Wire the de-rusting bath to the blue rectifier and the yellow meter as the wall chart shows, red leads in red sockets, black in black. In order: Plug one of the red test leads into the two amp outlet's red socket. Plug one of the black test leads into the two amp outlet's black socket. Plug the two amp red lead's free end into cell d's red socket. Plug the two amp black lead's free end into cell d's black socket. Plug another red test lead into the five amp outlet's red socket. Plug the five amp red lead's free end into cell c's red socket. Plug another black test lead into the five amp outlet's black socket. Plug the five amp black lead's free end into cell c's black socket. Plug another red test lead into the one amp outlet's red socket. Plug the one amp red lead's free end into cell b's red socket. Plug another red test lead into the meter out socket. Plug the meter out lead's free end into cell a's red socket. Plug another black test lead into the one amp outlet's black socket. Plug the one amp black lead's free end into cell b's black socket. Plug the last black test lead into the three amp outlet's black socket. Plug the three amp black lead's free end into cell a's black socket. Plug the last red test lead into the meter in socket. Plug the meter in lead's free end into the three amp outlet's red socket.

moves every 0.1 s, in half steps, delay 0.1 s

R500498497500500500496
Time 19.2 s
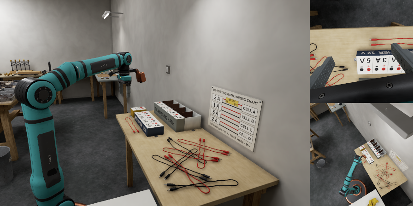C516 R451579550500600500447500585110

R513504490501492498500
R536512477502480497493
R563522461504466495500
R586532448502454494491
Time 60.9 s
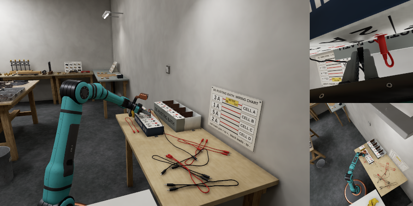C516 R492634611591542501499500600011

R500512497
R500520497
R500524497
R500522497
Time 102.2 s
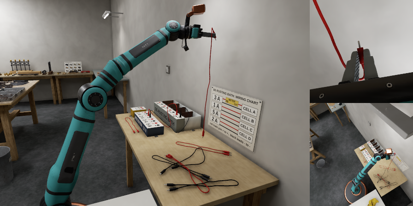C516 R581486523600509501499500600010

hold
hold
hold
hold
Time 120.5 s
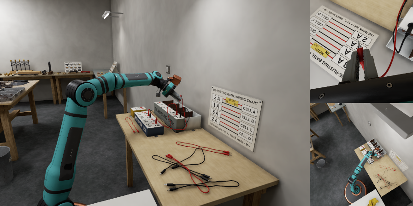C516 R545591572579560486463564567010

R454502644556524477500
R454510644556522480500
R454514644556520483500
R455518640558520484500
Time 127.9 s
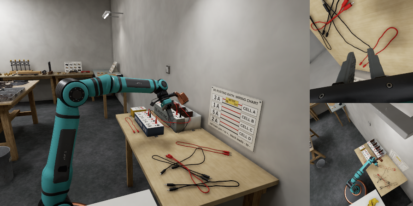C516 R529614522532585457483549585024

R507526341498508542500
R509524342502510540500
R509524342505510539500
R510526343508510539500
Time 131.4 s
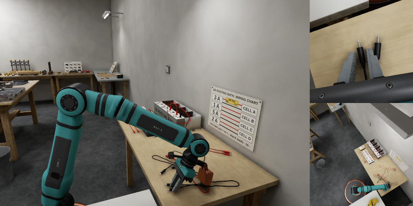C516 R521656425457589488473500596021

hold
R497496500500500500479
hold
hold
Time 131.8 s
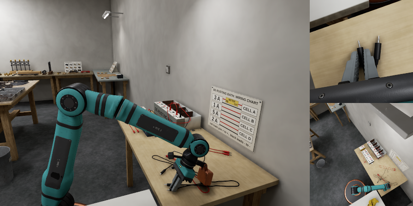C516 R521656425457589488473500596011

hold
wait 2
R500472500500500497500
R503442502499500494500
R515402504499500484500
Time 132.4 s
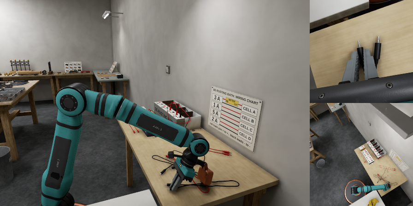C516 R522652425458590488474500596010

R527378508501502473500
R541362509501502463500
R551356512503504454500
R560354514502504448500
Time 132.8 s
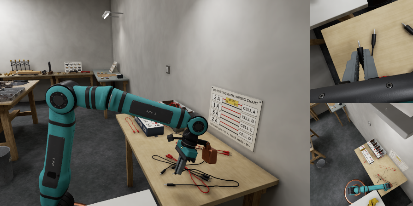C516 R529628427478597489475505597010

R563352516503504447500
R563350516504504445500
R566350516504504445500
R563348516505504448500
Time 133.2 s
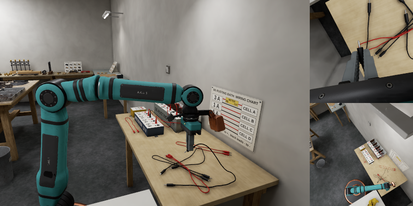C516 R540604429507599492480510598010

R562348515505504448500
R557346514506504449500
R553342513506504449500
R547340514508504451500
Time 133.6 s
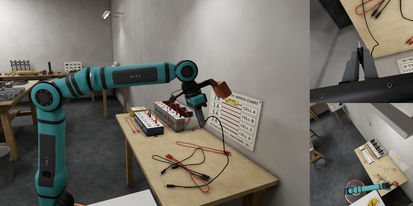C516 R552572432542591495487512599010

R544338512508504451500
R538336509508504451500
R534336509508504451500
R528334509508504453500
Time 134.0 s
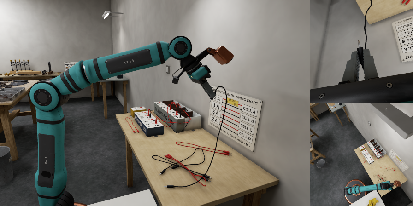C516 R559545434564576497493510599010

R525334507508504453500
R521332506508504453500
R516332505510502452500
R512342504509502456500
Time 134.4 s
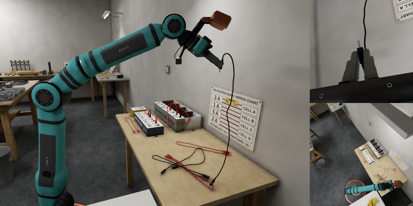C516 R564515435584555499498506600010

R510360503509500462500
R508392503506500469500
R506424502506500476500
R500458503
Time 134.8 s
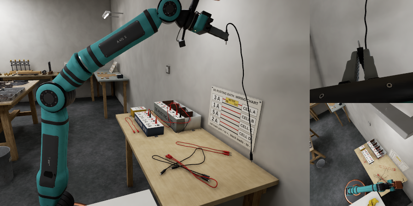C516 R566491435594535501499501600010

R499482502
hold
R497498500
hold
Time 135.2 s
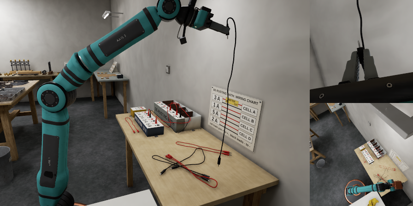C516 R567487435595531501499500600010

hold
hold
hold
hold
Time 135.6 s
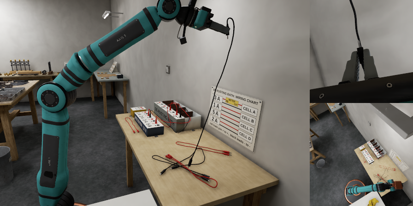C516 R567487435595531501499500600010

hold
hold
hold
hold
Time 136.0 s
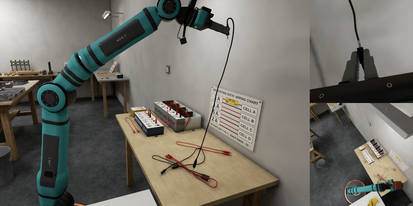C516 R567487435595531501499500600010

hold
hold
hold
hold
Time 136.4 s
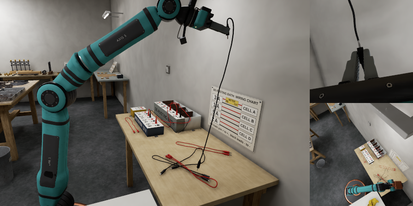C516 R567487435595531501499500600010

hold
hold
hold
hold
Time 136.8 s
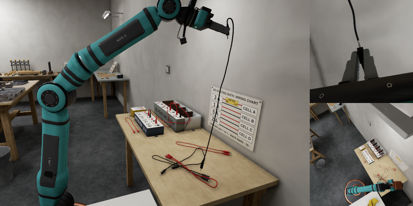C516 R567487435595531501499500600010

R514504511
R533512523
R548520532
R550520534
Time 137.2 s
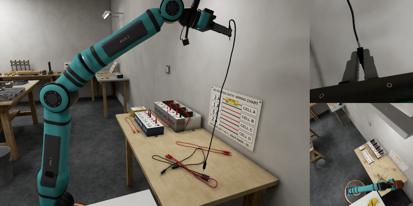C516 R572490439595532501499500600010

R547518534
R546524538500500500500
R546534548502500501500
R539542561502500504500
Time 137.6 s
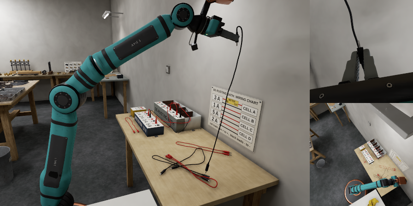C516 R582495446595532501499500600010

R521556577504502508500
R500570591504502511500
R472580602506504515500
R451588606506504515500
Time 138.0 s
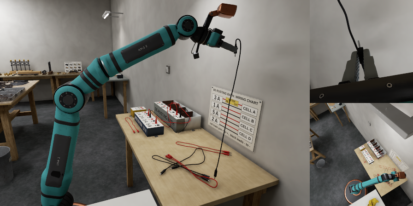C516 R585506459593537501500497600010

R438590609506504515500
R435594609503502515500
R437592611503502515500
R438594609502504514500
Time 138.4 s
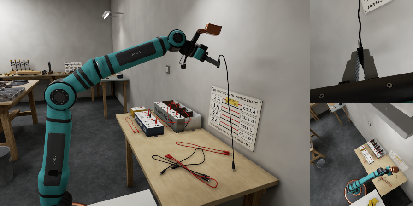C516 R574524480589545499503495600010

R438592609503504512500
R437592608501502511500
R437590608501502508500
R438592609499502507500
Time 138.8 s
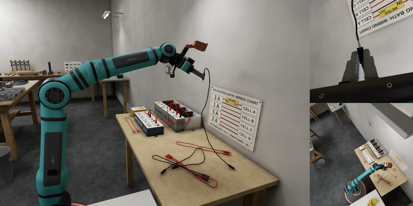C516 R562544503585552498506494600010

R438590609498502506500
R438590609
R439590607496500502500
R439590607
